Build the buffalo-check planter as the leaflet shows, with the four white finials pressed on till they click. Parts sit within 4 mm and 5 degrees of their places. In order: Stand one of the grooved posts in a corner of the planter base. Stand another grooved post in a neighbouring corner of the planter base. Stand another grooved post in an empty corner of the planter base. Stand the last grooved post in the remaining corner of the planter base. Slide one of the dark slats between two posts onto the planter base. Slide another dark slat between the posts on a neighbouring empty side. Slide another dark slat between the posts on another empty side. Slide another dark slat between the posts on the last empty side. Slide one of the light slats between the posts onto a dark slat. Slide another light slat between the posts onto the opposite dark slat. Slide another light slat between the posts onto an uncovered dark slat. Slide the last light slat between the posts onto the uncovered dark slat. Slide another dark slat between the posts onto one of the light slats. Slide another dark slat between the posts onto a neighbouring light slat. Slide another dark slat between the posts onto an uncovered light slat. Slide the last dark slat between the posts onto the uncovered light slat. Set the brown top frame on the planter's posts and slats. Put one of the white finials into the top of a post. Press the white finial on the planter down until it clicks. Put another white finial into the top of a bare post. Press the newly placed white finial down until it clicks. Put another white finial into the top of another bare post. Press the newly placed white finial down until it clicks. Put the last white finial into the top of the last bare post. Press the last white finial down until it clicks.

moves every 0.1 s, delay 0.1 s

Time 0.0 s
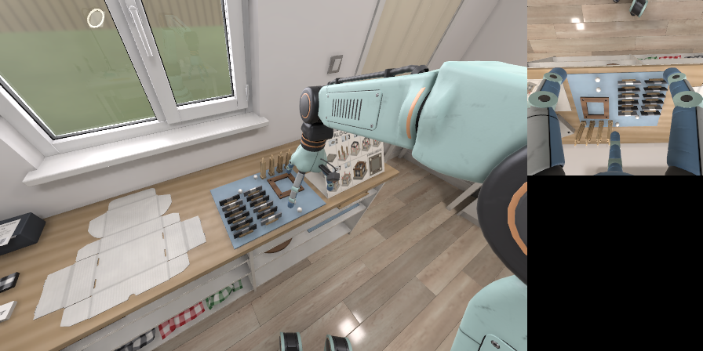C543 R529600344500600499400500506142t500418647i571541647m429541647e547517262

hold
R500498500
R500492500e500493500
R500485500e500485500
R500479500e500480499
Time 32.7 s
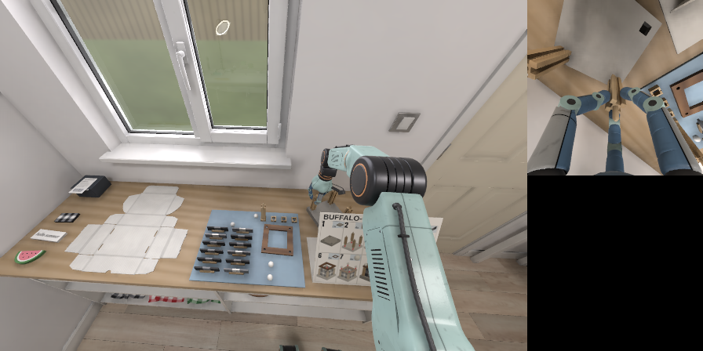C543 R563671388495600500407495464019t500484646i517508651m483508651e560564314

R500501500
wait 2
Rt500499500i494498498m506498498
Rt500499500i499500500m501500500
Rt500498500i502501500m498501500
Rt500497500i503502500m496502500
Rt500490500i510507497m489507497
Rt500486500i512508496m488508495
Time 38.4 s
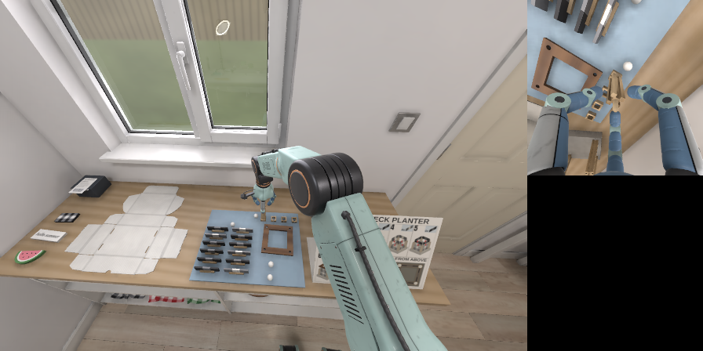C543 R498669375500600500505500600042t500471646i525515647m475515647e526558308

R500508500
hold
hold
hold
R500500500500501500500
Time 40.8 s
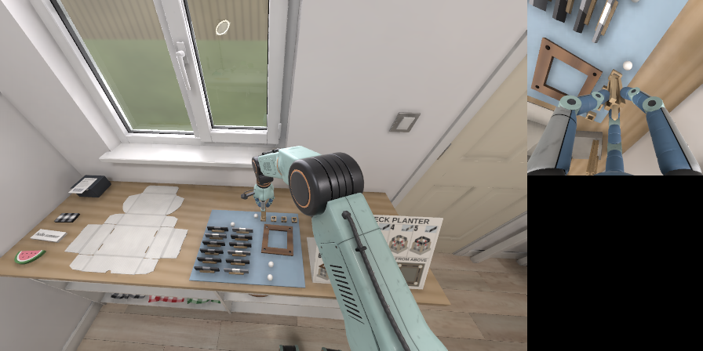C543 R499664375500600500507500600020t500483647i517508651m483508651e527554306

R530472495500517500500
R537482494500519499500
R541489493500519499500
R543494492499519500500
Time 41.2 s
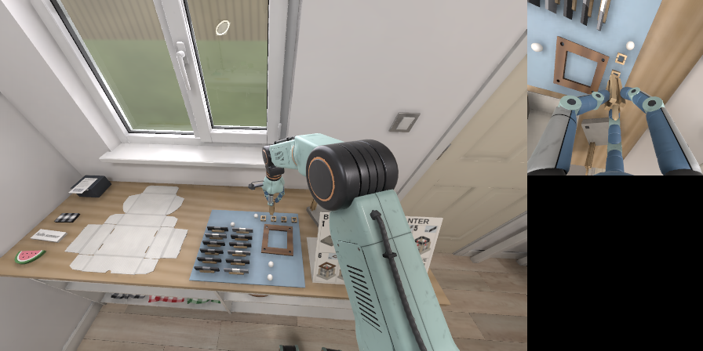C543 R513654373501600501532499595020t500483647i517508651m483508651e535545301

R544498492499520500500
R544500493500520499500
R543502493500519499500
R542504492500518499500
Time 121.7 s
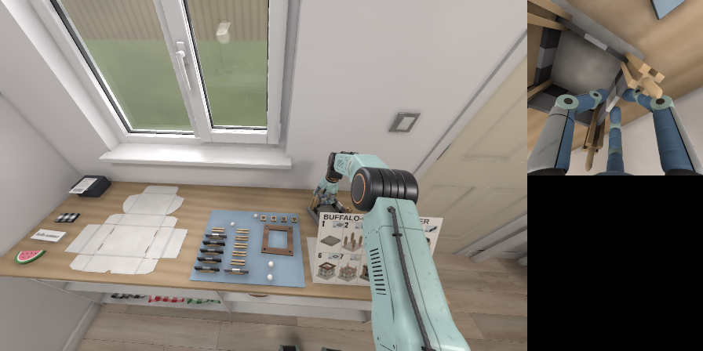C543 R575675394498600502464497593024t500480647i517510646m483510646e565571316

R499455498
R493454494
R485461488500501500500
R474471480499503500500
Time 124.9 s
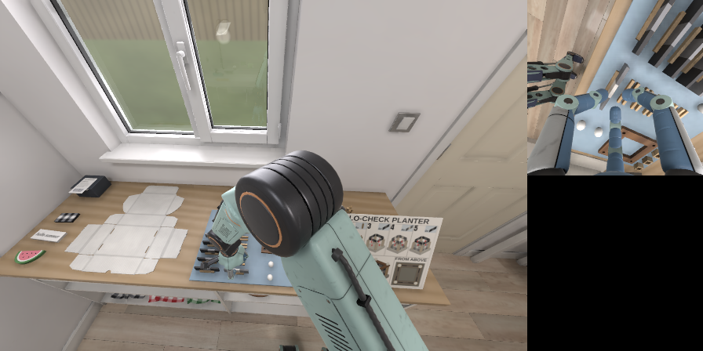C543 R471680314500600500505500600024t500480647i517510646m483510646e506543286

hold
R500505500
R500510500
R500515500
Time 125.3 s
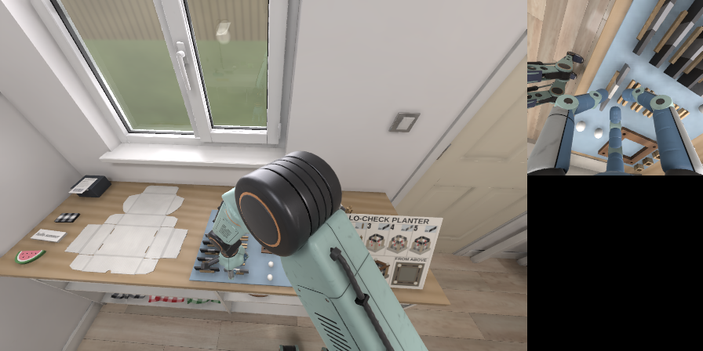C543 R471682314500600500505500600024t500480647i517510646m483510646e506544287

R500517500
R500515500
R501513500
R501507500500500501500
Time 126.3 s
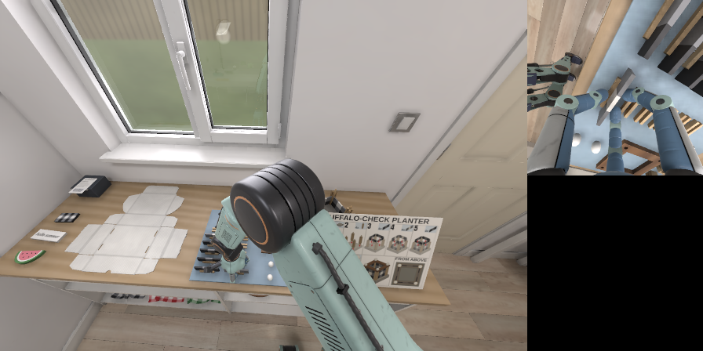C543 R472689314500600500505500600023t500481647i517510646m484510646e504549290

Rt500505500i497498500m503498500
Rt500505500i496498500m504498500
Rt500505500i496498500m504498500
Rt500505500i496498500m504498500
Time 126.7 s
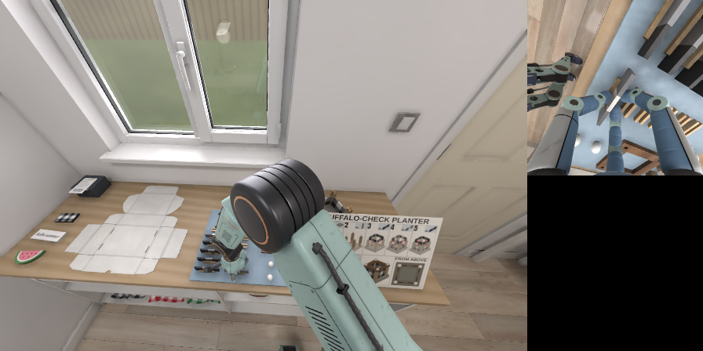C543 R472689314500600500505500600012t500487647i513508646m488508647e504549290

Rt500500499i496497500m504497500
Rt500500499i496497500m499499500
Ri496497500
Rt500501500i495497500
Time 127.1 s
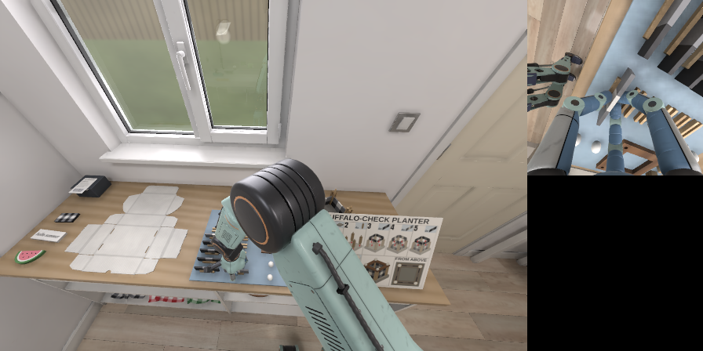C543 R472689314500600500505500600009t500486647i509506647m489507647e504549290

Ri495496500
Rt500507497i491494495m508495496
Rt500522487i475484478m526485481
Rt500534475i464477458m538478463
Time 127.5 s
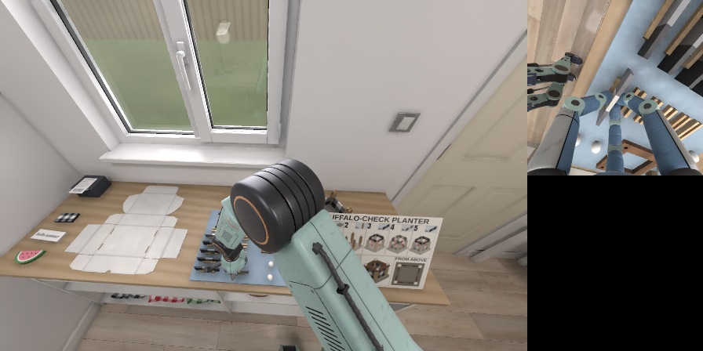C543 R472689314500600500505500600002t500488647i504505646m492505645e504549290

Rt500536470i463476453m538478457
Rt500536471
Rt500535472m537478458
hold
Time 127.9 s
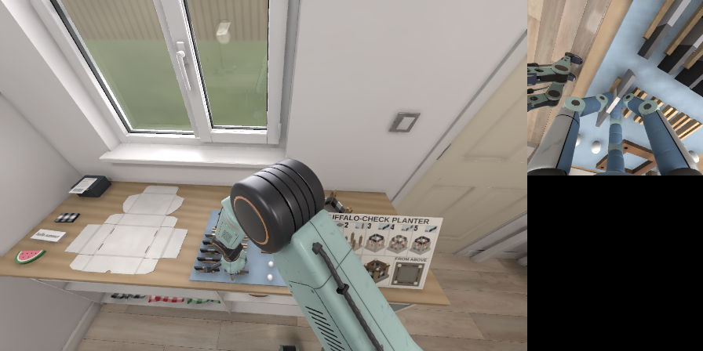C543 R472689314500600500505500600000t500489645i503505645m494505644e504549290

hold
R500490500
R501480501
R505475507
R511476515500499500500
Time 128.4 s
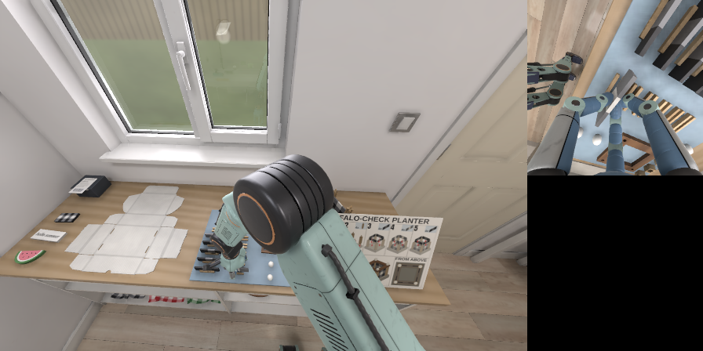C543 R472683315500600500505500600000t500489645i503505645m494505644e507544288

R521475525500497500500
R529475532500496499500
R534476535500495499500
R536478535500495500500
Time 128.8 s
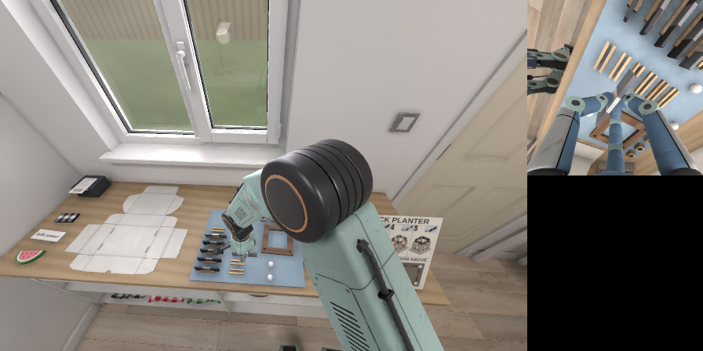C543 R484672328500600500499500600000t500489645i503505645m494505644e517539289

R538479534500495500500
R540480533500495499500
R541481531500495499500
R542482529500495499500
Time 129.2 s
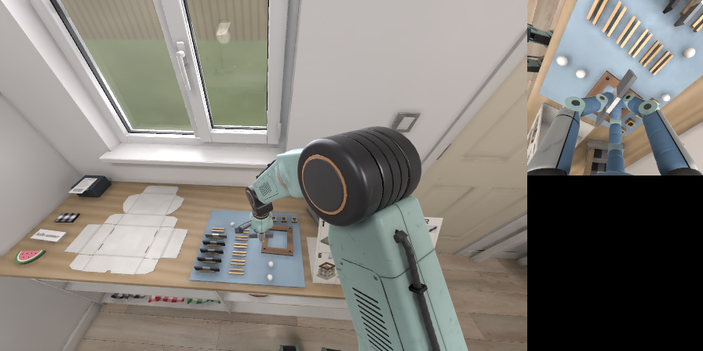C543 R501663342499600500492500600000t500489645i503505645m494505644e528536291

R544483528501495500500
R545484526501495500500
R546485524500495499500
R547485523500495499500
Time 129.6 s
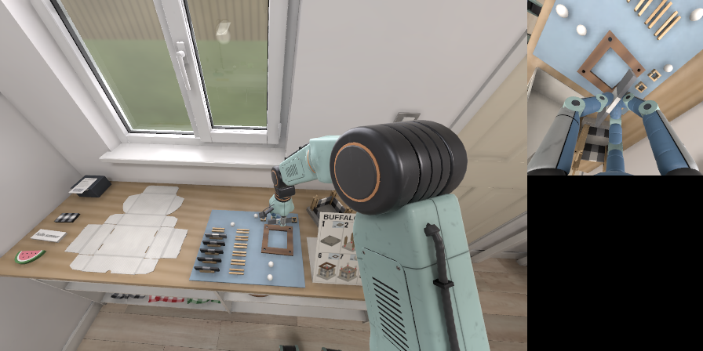C543 R520656353499600500484500599000t500489645i503505645m494505644e538534292

R549486521500495499500
R549487519500495499500
R550489517500495499500
R551490515500495500500
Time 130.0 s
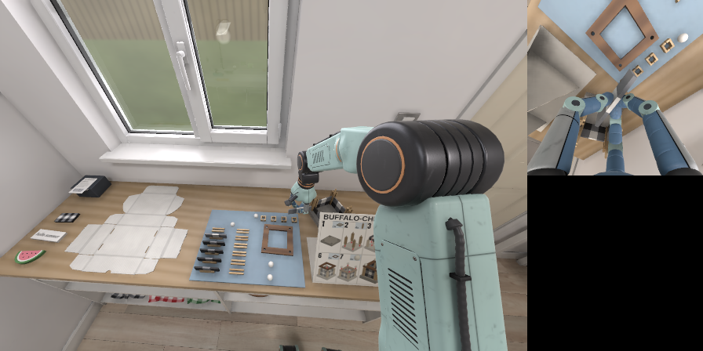C543 R542650362499600500476500597000t500489645i503505645m494505644e548534293

R552492513500495500500
R554493512501494499500
R553497509501494499500
R554500507500495499500
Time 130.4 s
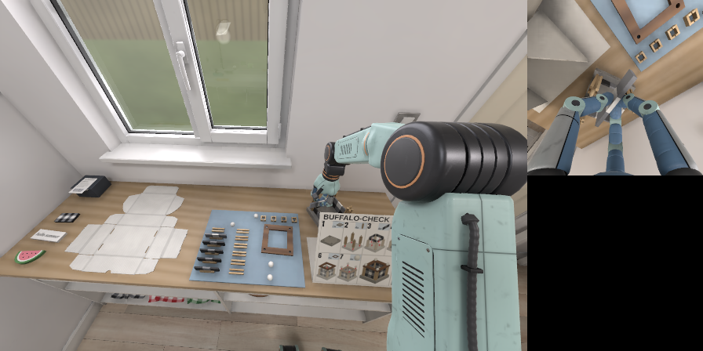C543 R564648367499600500468499595000t500489645i503505645m494505644e558536295

R552507504500496499500
R547514502500496499500
R532518500
R518519499
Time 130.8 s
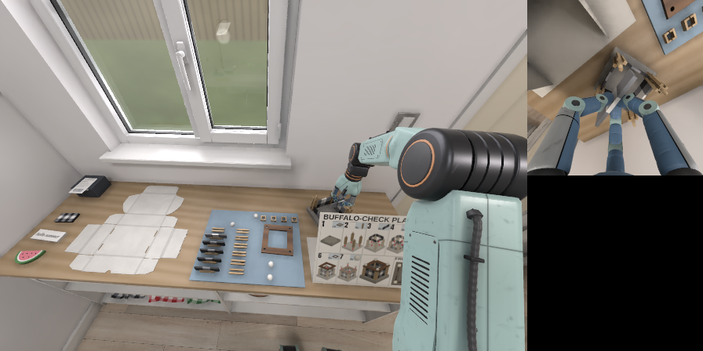C543 R583653368499600500463500593000t500489645i503505645m494505644e567541298

R507513499
hold
hold
hold
hold
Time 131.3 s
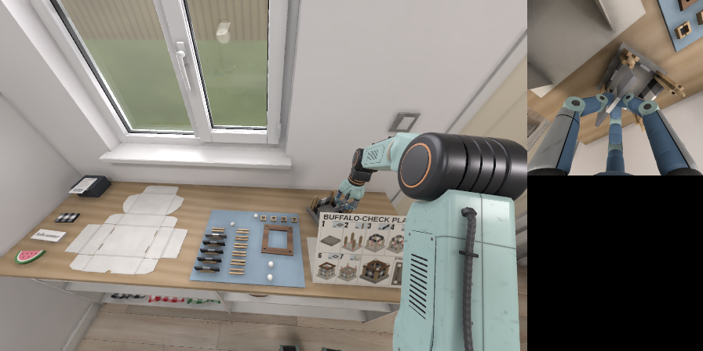C543 R585656368500600500463500593000t500489645i503505645m494505644e568543299

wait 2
R499502500501498501500
R499505500501496501500
R499509500
R500511500
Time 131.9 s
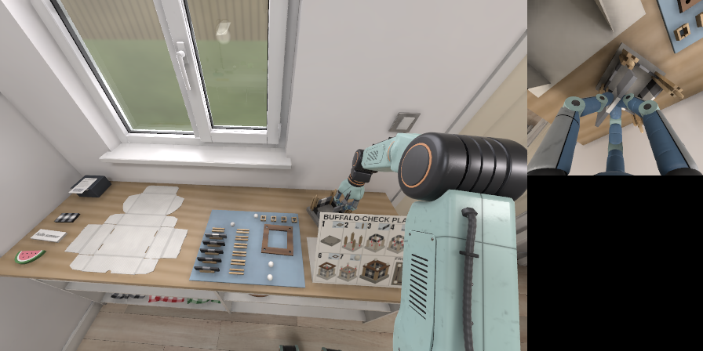C543 R585657368499600501460499592000t500489645i503505645m494505644e568543300

R500512500
R500512500
R500511500
R500509500
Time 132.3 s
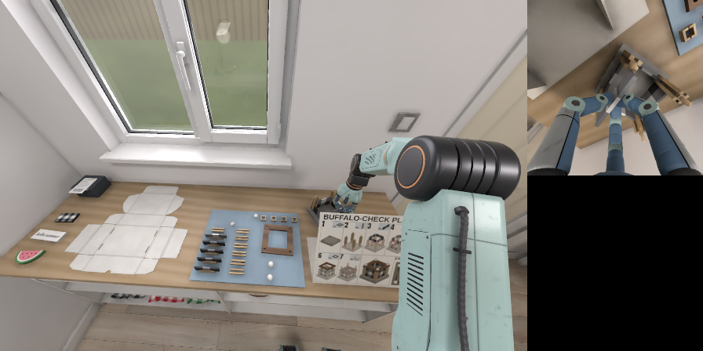C543 R585663368499600501460499592000t500489645i503505645m494505644e568546302

R500510500
R500513500
R500519500
R500524500
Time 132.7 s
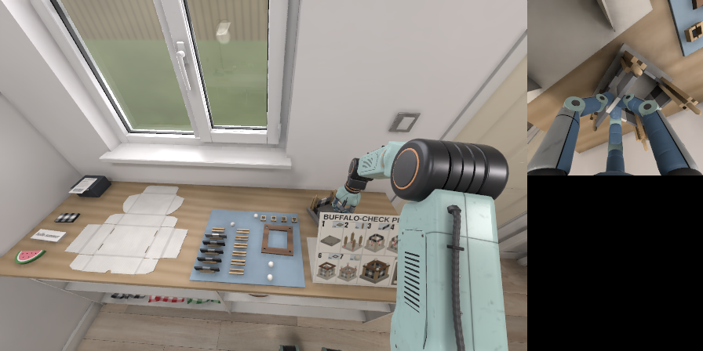C543 R585668368499600501460499592000t500489645i503505645m494505644e569549304

R500524500
R500520500
R500514500
R500508500
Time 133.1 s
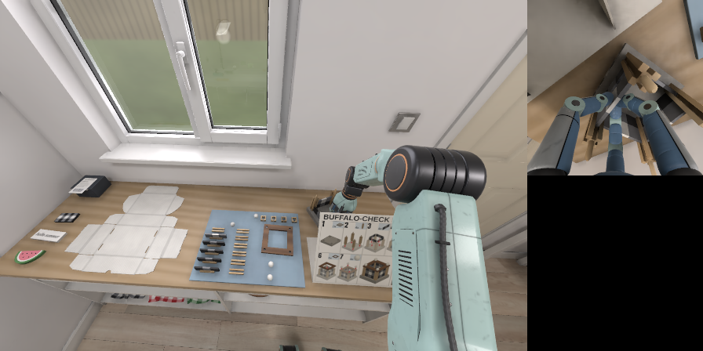C543 R585677368499600501460499592000t500489645i503505645m494505644e570554307

R500504500
hold
Rt500534473
hold
Rt500527481i470480468m530482471
Rt500510495i488492492m512493493
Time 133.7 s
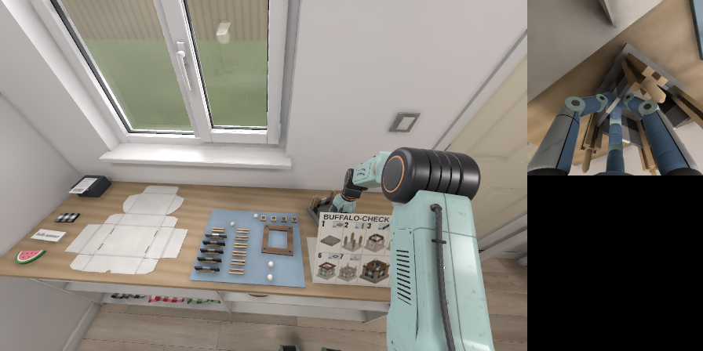C543 R585678368499600501460499592000t500489645i503505645m494505644e570555307

Rt500499500i501500500m499500500
Rt500497500i502501500m498501500
Rt500496500i504502500m496502500
Rt500492500i510504500m494503501
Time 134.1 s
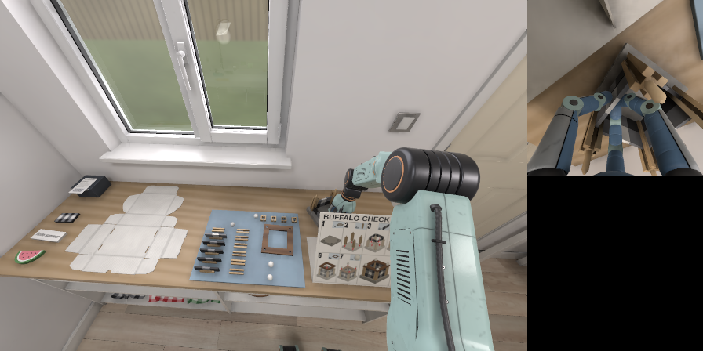C543 R585679368499600501460499592007t500486646i506507646m491506645e570555307

Rt500491500i511504500m493503501
Rt500496501i509503501m494503502
Rt500500501
Rm498501501
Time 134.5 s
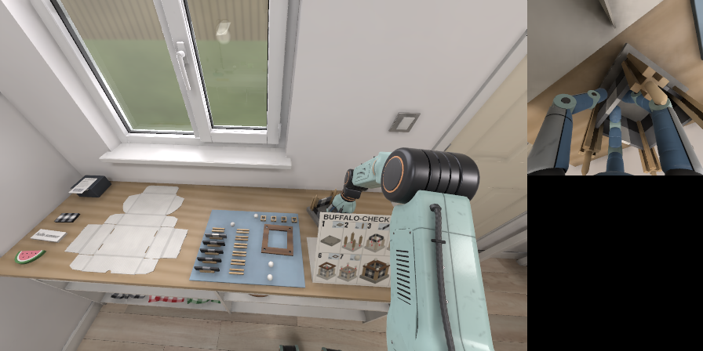C543 R585679368499600501460499592023t500479646i516510646m484510646e570555307

hold
Ri501500500
hold
R500498500
R500489500
R500478500
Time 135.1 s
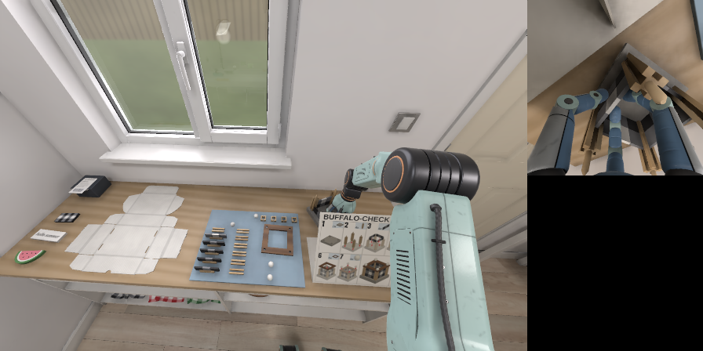C543 R585678368499600501460499592024t500480647i517510646m483510647e570554307

R498464500
R495454501
R484454505500502500500
R471460509500503500500
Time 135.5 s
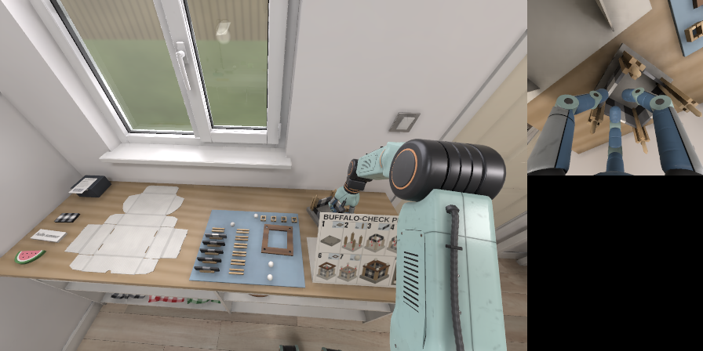C543 R583662368499600501460498592024t500480647i517510646m483510647e567544301

R460470511500504500500
R454480511499505500500
R449488510499505501500
R447494509500505501500
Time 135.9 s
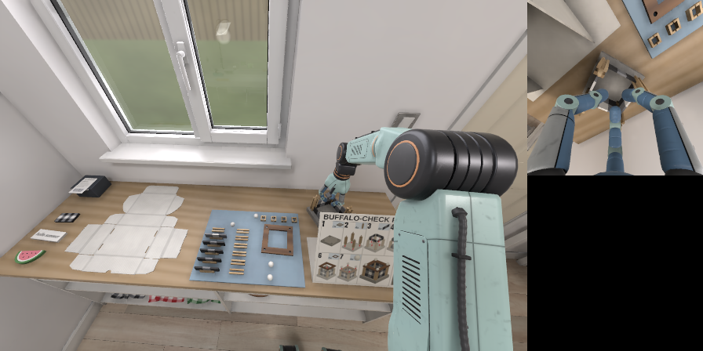C543 R566650373500600501467499594024t500480647i517510646m483510647e557541299

R447499507500505500500
R447501505500505500500
R447504503500505501500
R447507501500505501500
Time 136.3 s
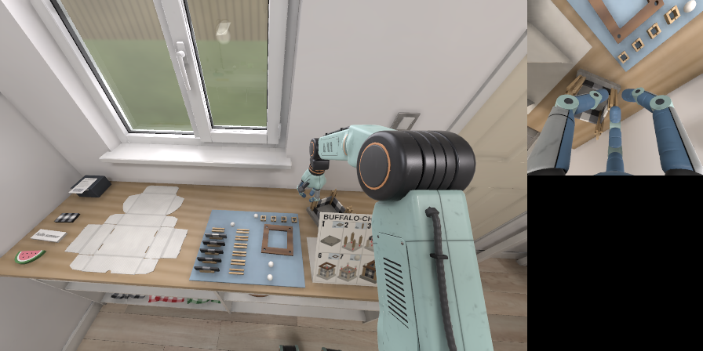C543 R543649375500600501474499597024t500480647i517510646m483510647e547542301

R447509500500504500500
R447509498500504500500
R448511496500505501500
R449511496500505501500
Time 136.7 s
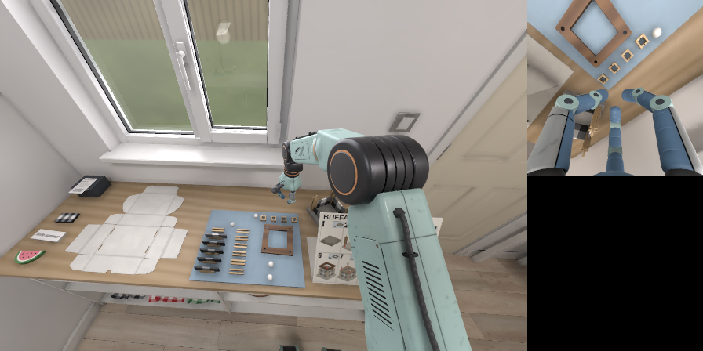C543 R520653375500600500481500598024t500480647i517510646m483510647e536546302

R449513494500505501500
R448514492500505500500
R449515490500505500500
R450514490500504501500
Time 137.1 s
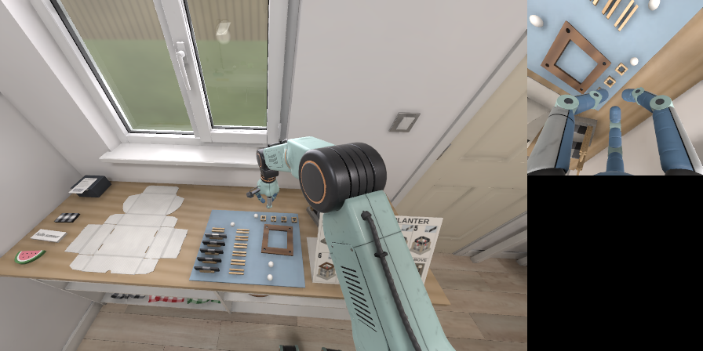C543 R497659372500600500488500599024t500480647i517510646m483510647e525552303

R451515488500504501500
R451516486500505501500
R452517485500505500500
R452518483500505500500
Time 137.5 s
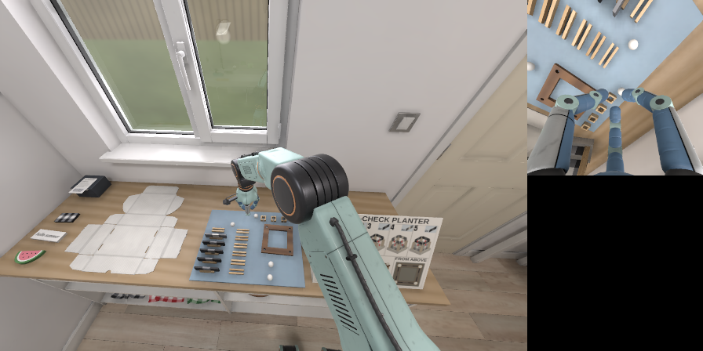C543 R476666366500600500495500600024t500480647i517510646m483510647e513559303

R453518482500505501500
R454518481500504501500
R455519479500504500500
R458519478500504500500
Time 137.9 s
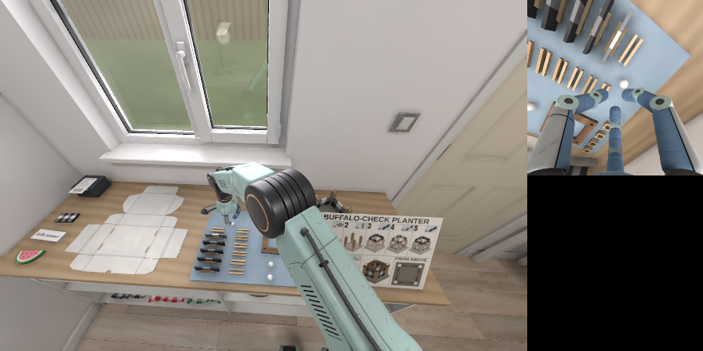C543 R456674358500600500502500600024t500480647i517510646m483510647e501567300

R468517482
R479513487
R489507493
hold
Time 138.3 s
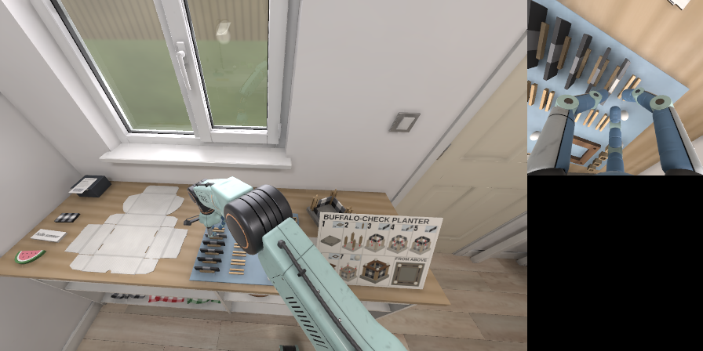C543 R444680351501600500505500600024t500480647i517510646m483510647e495573298

hold
hold
hold
R500505500
R500510501
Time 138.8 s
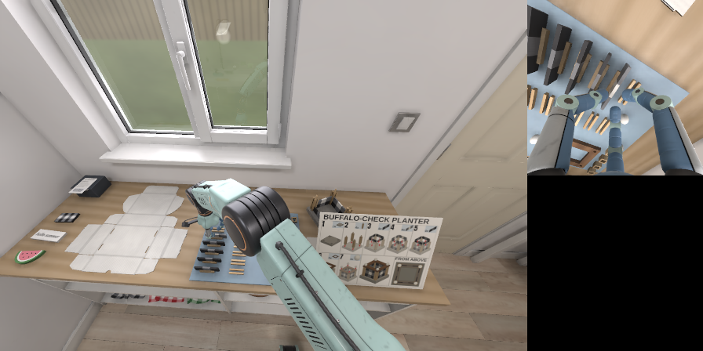C543 R443680351500600500505500600024t500480647i517510646m483510647e495573298

R500515501
R499517501
R500516500
R500512500
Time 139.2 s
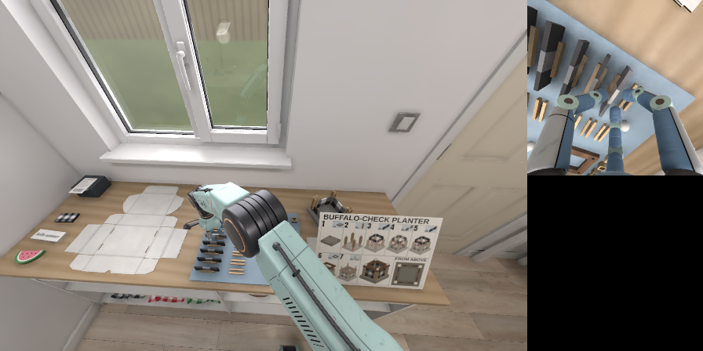C543 R443687351500600500505500600024t500480647i517510646m483510647e494578299

R500507500
hold
hold
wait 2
Rt500505500i496497500m504497500
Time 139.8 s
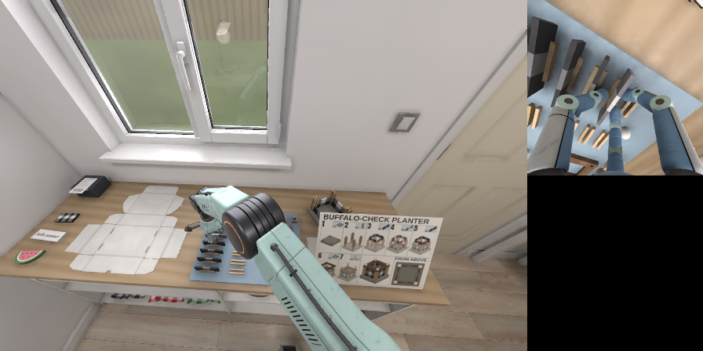C543 R443689352500600500505500600024t500480647i517510646m483510647e494579299

hold
Rt500505500m504497500
Rt500505500i496498500m505497500
Rt500505500i496498500m505498500
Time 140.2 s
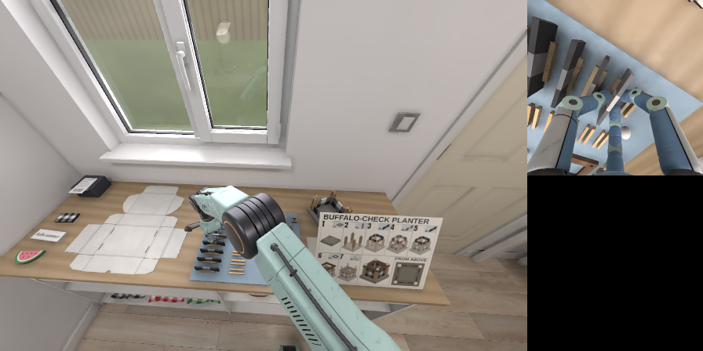C543 R443689352500600500505500600013t500486647i513507647m488507647e494579299

Rt500505500i496498500m505497500
Rt500500499i496497500m500500499
Ri495497500m499500499
Ri495496499
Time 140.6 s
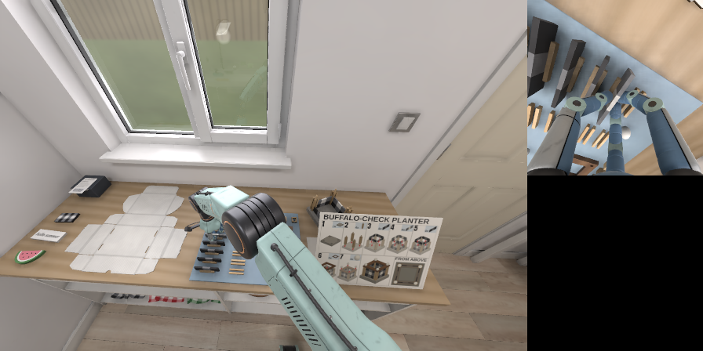C543 R443689352500600500505500600009t500486647i509506647m490507647e494579299

Ri495496499
Rt500509496i490493493m510494495
Rt500523486i474484477m527484479
Rt500534475i464477458m538478461
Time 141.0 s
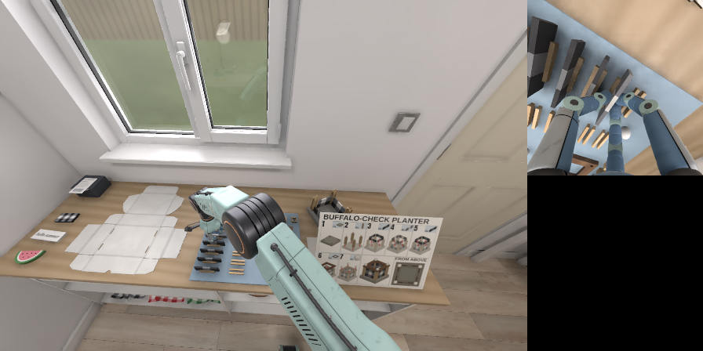C543 R443689352500600500505500600002t500488646i504504645m493505645e494579299

Rt500536472i463476454m538478457
Ri463477454
Rm536478458
hold
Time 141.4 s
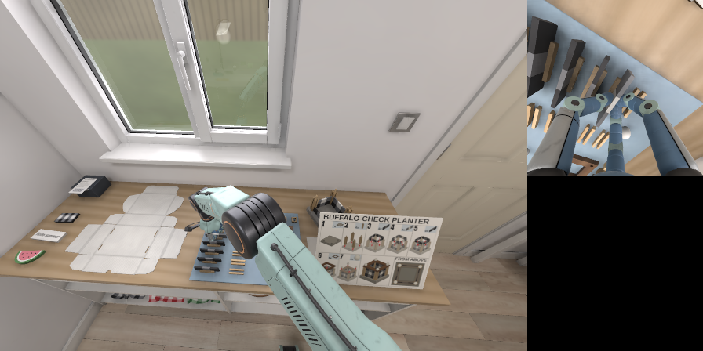C543 R443689352500600500505500600000t500489645i504505645m494505644e494579299

hold
R501491500
R504481501500501500500
R516474503500504500500
R530472506500508500500
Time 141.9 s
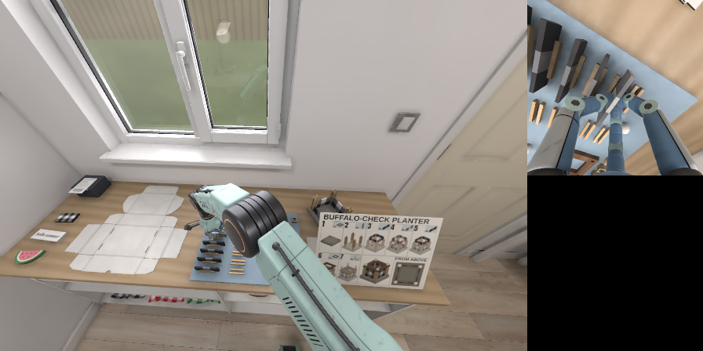C543 R445684352500600500506500600000t500489645i504505645m494505644e497573299

R542473508500511500500
R547477508500513500500
R549481509499514500500
R551484510499515499500
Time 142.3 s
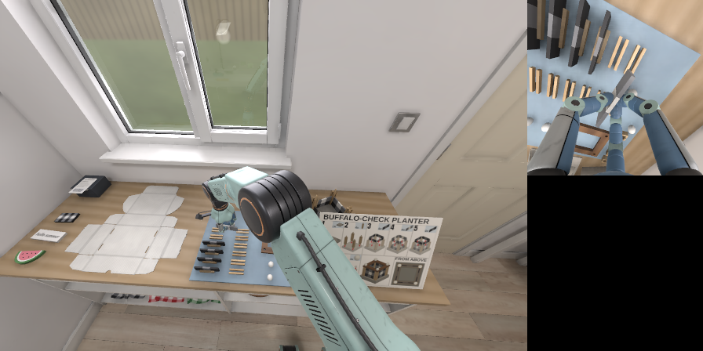C543 R462673355500600500523500597000t500489645i504505645m494505644e508558300

R551486510500515499500
R551487510500514499500
R552487510500514500500
R551488510500514500500
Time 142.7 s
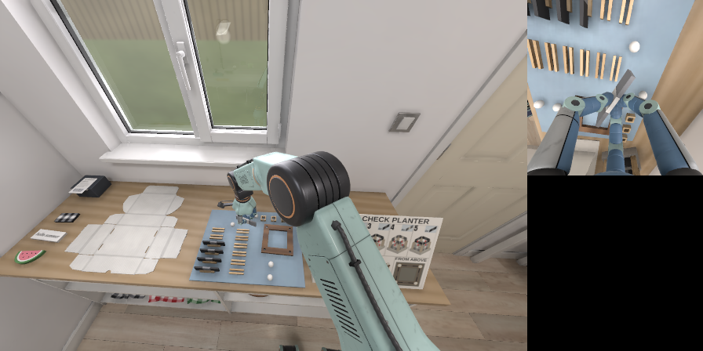C543 R485667360500600500543500590000t500489645i504505645m494505644e521550300

R552489510500515499500
R552490509499515499500
R552490509499514499500
R552491510500514499500
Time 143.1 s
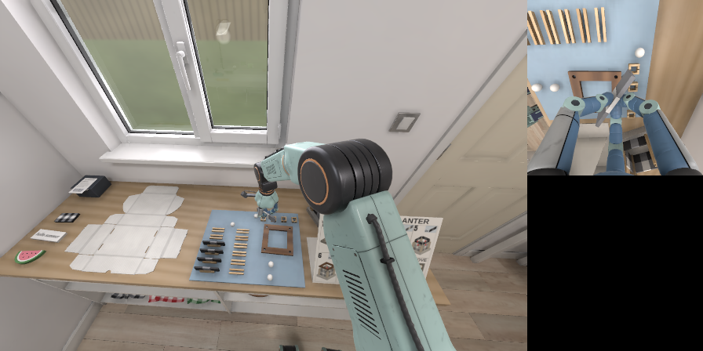C543 R507662364500600500562500578000t500489645i504505645m494505644e533545300

R552492510500514500500
R552492510500514500500
R553492510500514499500
R552492510500515499500
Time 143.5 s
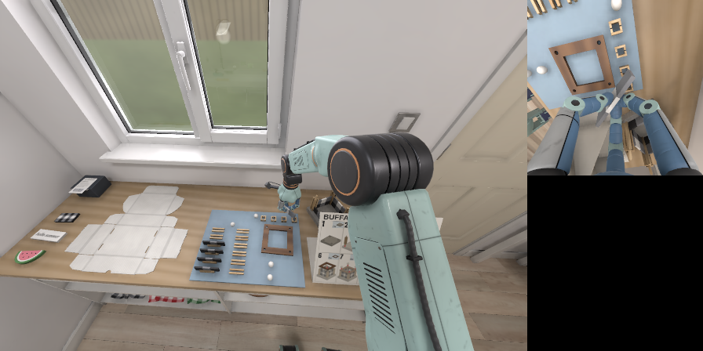C543 R530659368500600500577500563000t500489645i504505645m494505644e543542301

R552493510500515499500
R553494510500514499500
R552496510500513499500
R550497509500512500500
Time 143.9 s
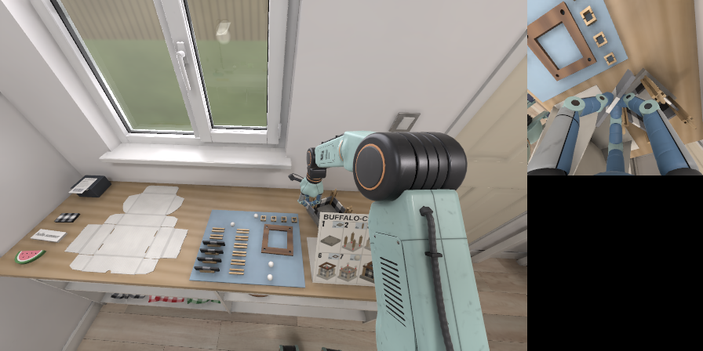C543 R553656372500600499589500545000t500489645i504505645m494505644e554543302

R540499508501507500500
R528501505
R514501502500500499500
R504500501
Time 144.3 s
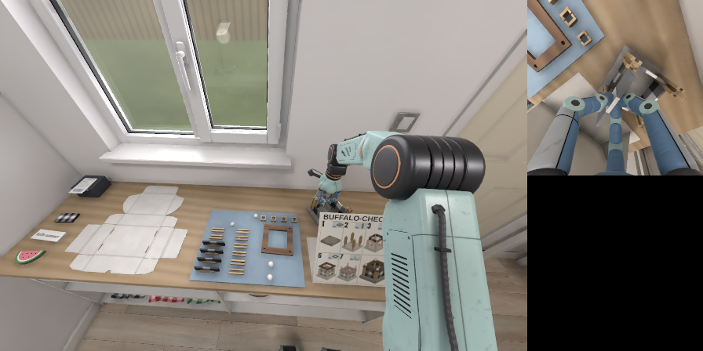C543 R568656375500600500593500537000t500489645i504505645m494505644e560545303

hold
hold
hold
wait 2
R501509500499501500500
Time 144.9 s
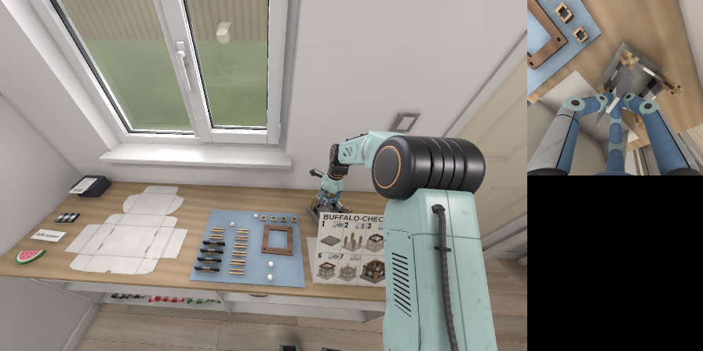C543 R568656375501600500593499537000t500489645i504505645m494505644e560545303

R502517501
R501518501499500500500
R500513500
R500510499
